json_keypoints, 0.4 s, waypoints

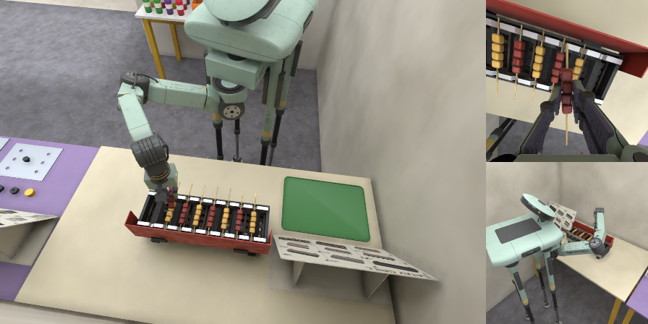R 671 -8 225, 0 1 -100, 53 -85 -1, 18. Base. Camera 926 350 985, -52 -21 -83, -41 91 2
{"arm": {"points": [671.3, -8.7, 345.2, 661.1, 8.0, 225.3, 680.9, -23.9, 225.1]}, "base": [0.0, 0.0, 0.000]}

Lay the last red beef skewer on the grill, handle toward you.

{"arm": {"points": [708.6, -67.9, 285.2, 703.3, -51.3, 165.2, 713.7, -84.4, 165.2]}, "base": [0.3, -0.4, 0.000]}
